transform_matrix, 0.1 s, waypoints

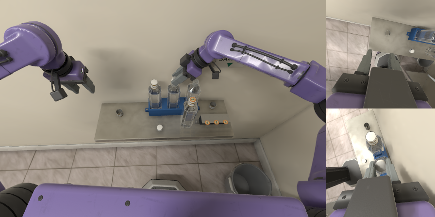R 547 -28 245, 5 57 -82, 100 -9 0, 29. L 433 294 302, 21 2 -98, 9 -100 0, 44. Base. Head 3 59. Camera 118 3 705, 52 3 -85, 5 -100 0
right matrix: 0.073 0.996 0.052 0.547 0.817 -0.090 0.569 -0.028 0.571 0.001 -0.821 0.245; gripper: 0.029
left matrix: 0.975 0.086 0.206 0.433 0.085 -0.996 0.015 0.294 0.206 0.003 -0.979 0.302; gripper: 0.044
base: 0.000 0.000 0.000
head: 0.051 1.021

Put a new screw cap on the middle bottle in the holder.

right matrix: 0.081 0.996 0.038 0.547 0.915 -0.089 0.393 -0.026 0.395 0.003 -0.919 0.241; gripper: 0.000
left matrix: 0.974 0.082 0.210 0.432 0.080 -0.997 0.018 0.295 0.211 -0.001 -0.977 0.301
head: 0.035 1.018
